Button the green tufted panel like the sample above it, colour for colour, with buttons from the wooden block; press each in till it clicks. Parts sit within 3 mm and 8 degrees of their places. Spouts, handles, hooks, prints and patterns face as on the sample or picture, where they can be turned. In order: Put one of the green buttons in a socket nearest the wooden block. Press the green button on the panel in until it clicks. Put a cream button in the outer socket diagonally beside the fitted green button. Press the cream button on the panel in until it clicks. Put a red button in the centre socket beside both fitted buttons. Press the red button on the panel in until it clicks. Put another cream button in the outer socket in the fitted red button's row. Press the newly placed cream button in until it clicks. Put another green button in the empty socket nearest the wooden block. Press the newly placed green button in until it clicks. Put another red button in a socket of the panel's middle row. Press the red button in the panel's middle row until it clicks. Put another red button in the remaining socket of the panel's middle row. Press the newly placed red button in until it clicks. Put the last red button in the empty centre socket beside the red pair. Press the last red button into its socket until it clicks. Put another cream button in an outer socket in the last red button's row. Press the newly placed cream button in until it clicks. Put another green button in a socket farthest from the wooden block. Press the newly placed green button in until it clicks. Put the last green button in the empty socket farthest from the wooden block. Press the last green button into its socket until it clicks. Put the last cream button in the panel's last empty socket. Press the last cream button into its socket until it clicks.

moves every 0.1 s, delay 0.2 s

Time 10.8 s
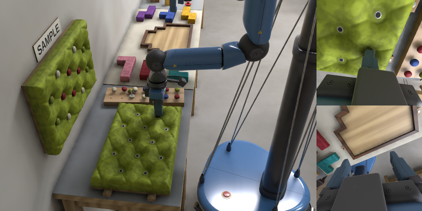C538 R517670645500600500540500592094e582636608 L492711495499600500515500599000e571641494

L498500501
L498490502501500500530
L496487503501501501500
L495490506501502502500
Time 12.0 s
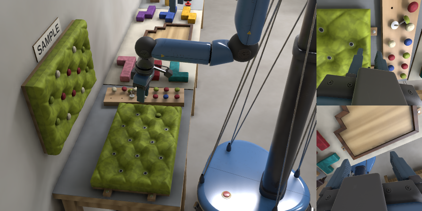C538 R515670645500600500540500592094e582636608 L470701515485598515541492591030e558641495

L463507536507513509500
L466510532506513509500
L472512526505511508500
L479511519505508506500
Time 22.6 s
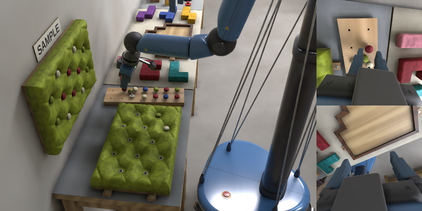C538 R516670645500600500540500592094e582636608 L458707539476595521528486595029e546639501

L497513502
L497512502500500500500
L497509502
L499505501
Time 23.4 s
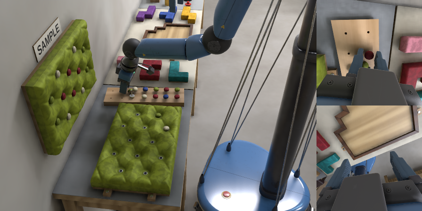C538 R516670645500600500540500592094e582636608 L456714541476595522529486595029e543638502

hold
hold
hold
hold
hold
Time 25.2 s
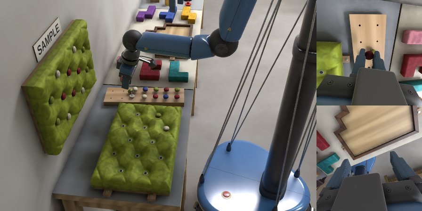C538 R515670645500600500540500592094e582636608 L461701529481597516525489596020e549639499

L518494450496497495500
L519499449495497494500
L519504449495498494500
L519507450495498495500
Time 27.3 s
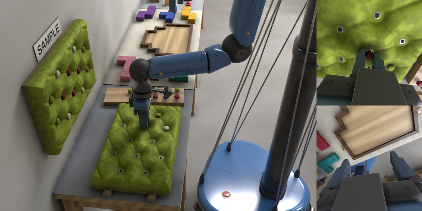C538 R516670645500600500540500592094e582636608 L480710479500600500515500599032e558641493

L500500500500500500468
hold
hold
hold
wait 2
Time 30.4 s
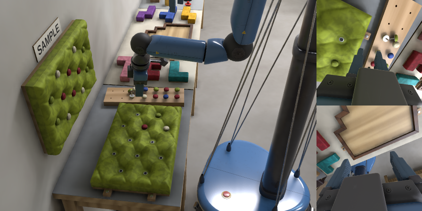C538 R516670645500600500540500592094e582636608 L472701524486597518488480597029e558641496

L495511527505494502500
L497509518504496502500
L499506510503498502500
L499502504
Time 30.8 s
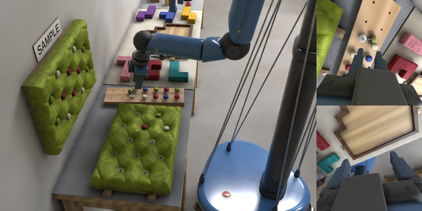C538 R515670645500600500540500592094e582636608 L470705536481595523481473594029e557641497

hold
L500500500500500500500
hold
L500501500
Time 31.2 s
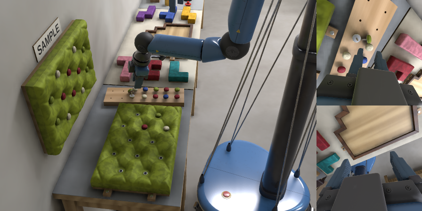C538 R516670645500600500540500592094e582636608 L470706538480595525480471594029e557641497

L499507502
L497512504
L497514505
L497514504
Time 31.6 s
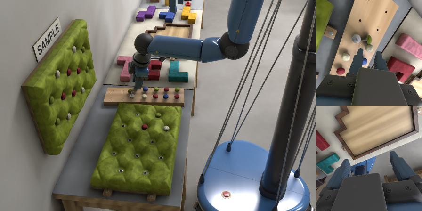C538 R516670645500600500540500592094e582636608 L469710539480595525480471594029e556640498

L498511503
L499506501
L499502500
L500500500
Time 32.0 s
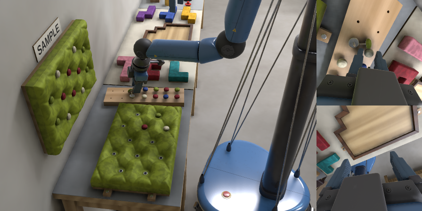C538 R515670645500600500540500592094e582636608 L468714540480595525480471594029e553640499

hold
L500500500500500500471
hold
hold
hold
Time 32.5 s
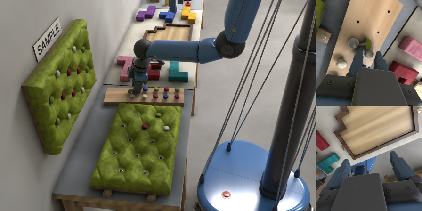C538 R516670645500600500540500592094e582636608 L468714540480595525480471594024e553640499

hold
L501498499
L501495499
L502493498
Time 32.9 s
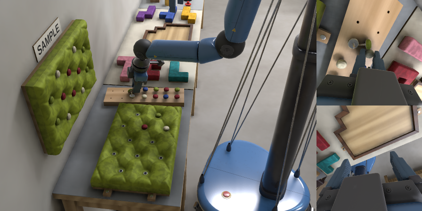C538 R515670645500600500540500592094e582636608 L468713540480595525480471594020e553640499

L503491498
L502491497499500499500
L500491496499501499500
L499487491498503499500
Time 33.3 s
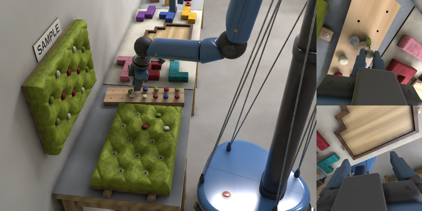C538 R516670645500600500540500592094e582636608 L469710539480595524480472594020e555640498

L498483485497505498500
L496481477496506497500
L495480468495506497500
L495484461494507497500
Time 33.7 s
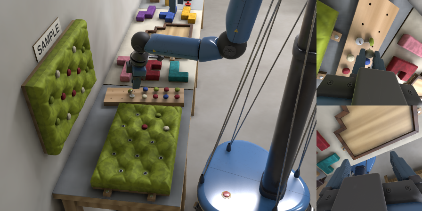C538 R516670645500600500540500592094e582636608 L468703533484596521485476596020e554640498

L494488457494508497500
L493493454493508497500
L493499451493507497500
L493504451494507497500
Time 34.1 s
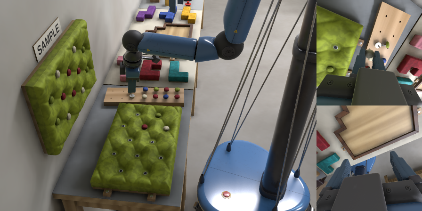C538 R516670645500600500540500592094e582636608 L465698511491599513497487599020e550640496

L493507453494507497500
L494510456494507497500
L495512460494507497500
L496512469495506498500
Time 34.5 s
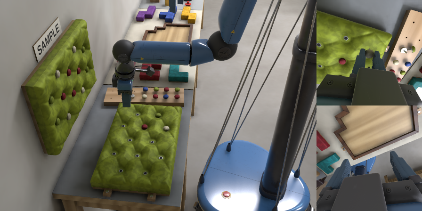C538 R516670645500600500540500592094e582636608 L462701493496600507506494600020e544638493

L497511478495505498500
L498508486497504499500
L499504492498502500500
L500502497
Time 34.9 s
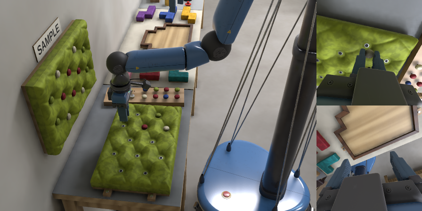C538 R515670645500600500540500592094e582636608 L461705483500600501514499599020e540637491

hold
hold
L500504501
L500509501500500499500
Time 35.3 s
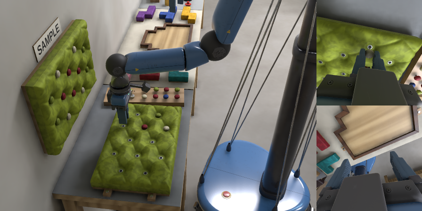C538 R516670645500600500540500592094e582636608 L461706482500600500514500599020e540637491

L500509501
L500506501501500500512
L500503500
hold
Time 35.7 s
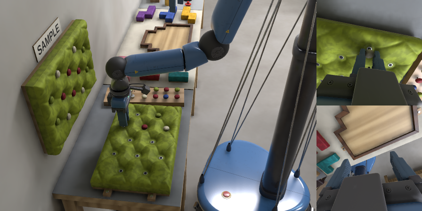C538 R515670645500600500540500592094e582636608 L461710482500600500514500599020e539637491

hold
hold
hold
L500500500500500500468
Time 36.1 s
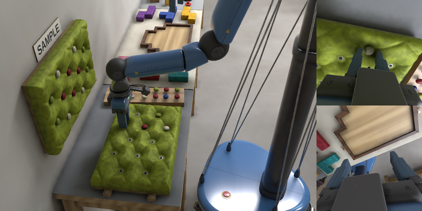C538 R516670645500600500540500592094e582636608 L461710482500600500515499599032e539637491

hold
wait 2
L500499500
hold
L499500500
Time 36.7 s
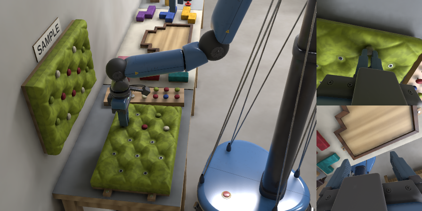C538 R516670645500600500540500592094e582636608 L461710482500600500515499599000e539637491

L497504500
L496507500
L497509500
L497511500
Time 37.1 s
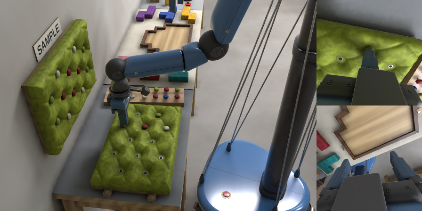C538 R516670645500600500540500592094e582636608 L460710482501600500514499599000e537636491

L497512500
hold
hold
L497500500
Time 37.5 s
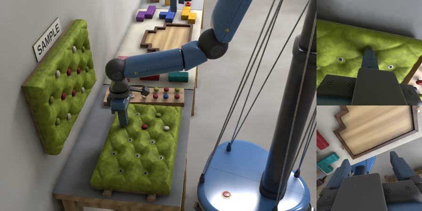C538 R517670646500600500540500592094e582636608 L460711482501600500514500599000e537636491

L497490501500501500536
L500484505
L506485511
L513489520
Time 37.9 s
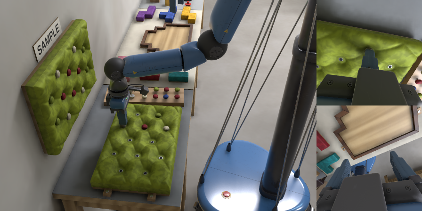C538 R515671645500600500540500592094e582636608 L459708483501600500515500599000e538637491

L517493529500500501500
L521497536
L521499541
L521501543
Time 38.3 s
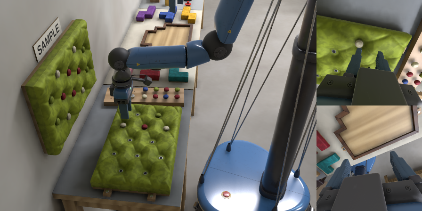C538 R516670646500600500540500592094e582636608 L465704493500600500515500599036e546639494

L522501543
L523500542
L524499542
L523499543
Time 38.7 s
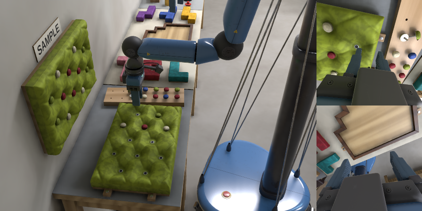C538 R515670645500600500540500592094e582636608 L475704511500600500515500599036e554640497

L522500542
L520503538
L517506533
L512509523
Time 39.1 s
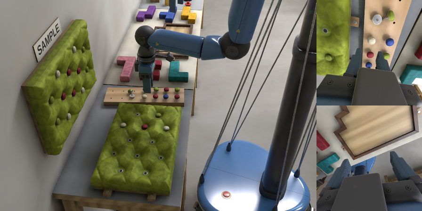C538 R516670645500600500540500592094e582636608 L485704530500600499515501599036e558641498

L507510514
L503506506
hold
L500500500
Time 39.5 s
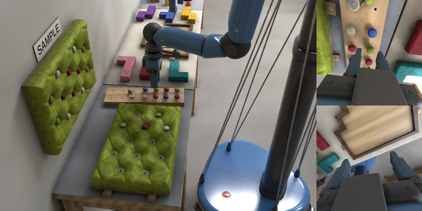C538 R516670645500600500540500592094e582636608 L489708539500600500515500599036e558641499

hold
L500501500
L501509500
L502516501
L501515501
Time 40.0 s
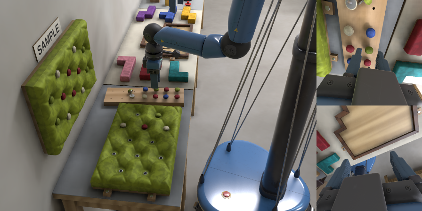C538 R516670645500600500540500592094e582636608 L490710539500600500515500599036e558641499

L500510500
hold
hold
hold
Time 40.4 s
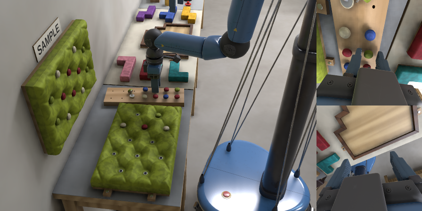C538 R516670645500600500540500592094e582636608 L490714539500600500515500599036e557640499

L500500500500499500464
hold
hold
hold
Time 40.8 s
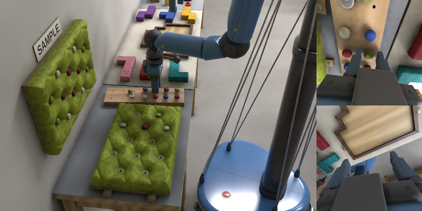C538 R516670645500600500540500592094e582636608 L490714539500600500514500599036e557640499

hold
hold
L501498500
L501496500
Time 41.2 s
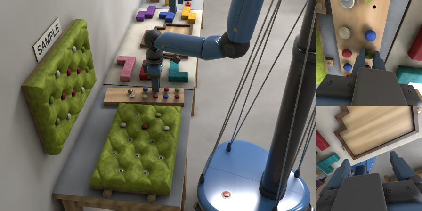C538 R516670645500600500540500592094e582636608 L490714539500600500514500599020e557640499

L501493500
L501488499
L499481497
L496475492
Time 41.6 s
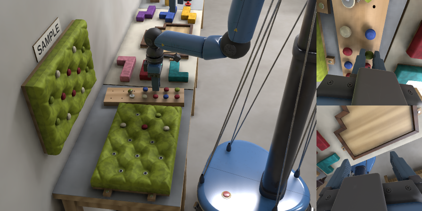C538 R516670645500600500540500592094e582636608 L490710539500600500514500599020e558641499

L493476484
L489483473
L485490464
L482496457
